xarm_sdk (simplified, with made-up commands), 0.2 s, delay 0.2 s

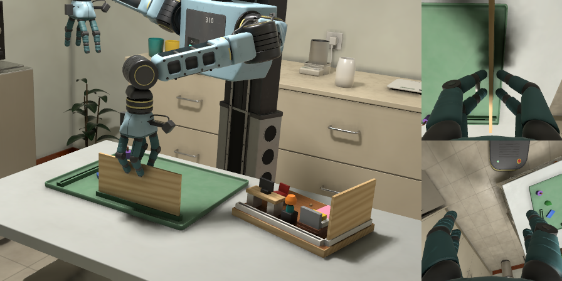R 432 -196 294, 0 0 -100, 0 100 0, 112, tips 19 -66 131, 19 66 131, -19 66 131, -19 -66 131. L 573 356 107, 0 0 -100, 93 37 0, 14, tips 19 15 131, 19 -15 131, -19 -16 131, -19 15 131. Base. Camera 1240 1401 577, -61 -73 -31, -78 63 6
right.set_servo_cartesian([432.0, -196.3, 294.4, -180.0, -0.1, 180.0])
right.set_gripper_position(850)
right.move_thumb(18.6, -65.9, 131.2)
right.move_index(18.6, 65.7, 131.2)
right.move_middle(-18.6, 65.7, 131.2)
right.move_ring(-18.6, -65.7, 131.2)
left.set_servo_cartesian([573.3, 356.0, 107.1, -179.8, 0.0, 111.7])
left.set_gripper_position(110)
left.move_thumb(18.7, 15.3, 130.6)
left.move_index(18.6, -15.3, 130.8)
left.move_middle(-18.6, -15.8, 131.0)
left.move_ring(-18.6, 15.2, 131.2)
base.move(0.0, 0.0, 0.0)

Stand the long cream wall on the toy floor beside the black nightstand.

right.set_servo_cartesian([432.2, -196.2, 294.3, -180.0, -0.1, 180.0])
left.set_gripper_position(50)
left.move_thumb(18.7, 11.3, 130.6)
left.move_index(18.6, -11.3, 130.8)
left.move_middle(-18.6, -10.8, 131.1)
left.move_ring(-18.6, 10.2, 131.2)
